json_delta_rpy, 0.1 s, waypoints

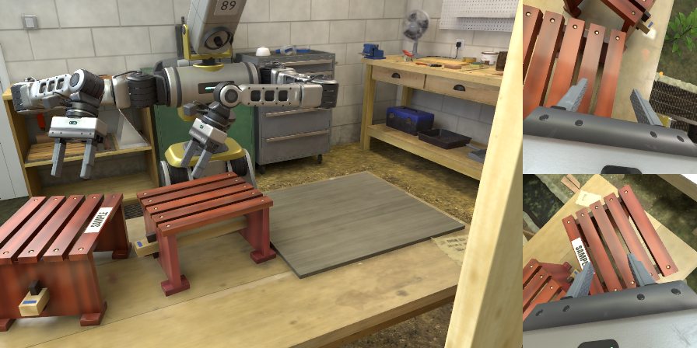R 399 -434 253, 49 -31 -82, -54 -84 0, 60. L 373 -161 207, 7 -54 -84, -99 -12 0, 76. Base. Camera 1318 -362 580, -85 36 -38, 39 92 -2

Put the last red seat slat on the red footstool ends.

{"right": {"position": {"x": -8.3, "y": -0.9, "z": 4.4}, "rotation": {"roll": 0.0, "pitch": 0.0, "yaw": 1.5}}, "left": {"position": {"x": -6.2, "y": 35.4, "z": 65.0}, "rotation": {"roll": 0.5, "pitch": 0.3, "yaw": -0.1}, "grip": 0.73}, "base": {"forward": 0.2, "left": 0.0, "turn_left": 0.0}}
